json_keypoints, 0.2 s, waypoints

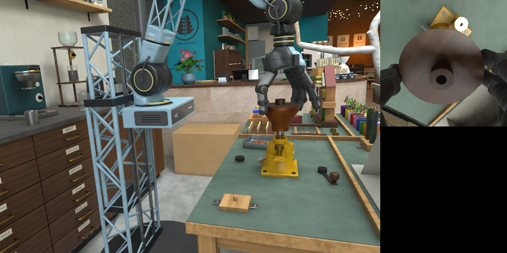R 576 -198 210, 0 0 -100, 84 54 0, 103, tips 0 -68 176, 30 55 178, 0 58 178, -30 98 176. Camera 544 -1109 349, -28 94 -21, 96 27 -6
{"arm": {"points": [575.8, -198.7, 330.0, 524.1, -231.6, 209.9, 627.5, -165.1, 210.1], "thumb": [0.0, -67.8, 176.1], "index": [30.3, 55.2, 178.3], "middle": [0.0, 58.4, 178.0], "ring": [-30.3, 97.8, 175.5]}}

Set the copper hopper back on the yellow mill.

{"arm": {"points": [575.0, -198.7, 291.5, 529.9, -228.1, 171.3, 620.7, -169.0, 171.7], "thumb": [0.0, -57.1, 177.0], "index": [30.3, 49.9, 178.3], "middle": [0.0, 48.9, 178.0], "ring": [-30.3, 97.6, 175.7]}}
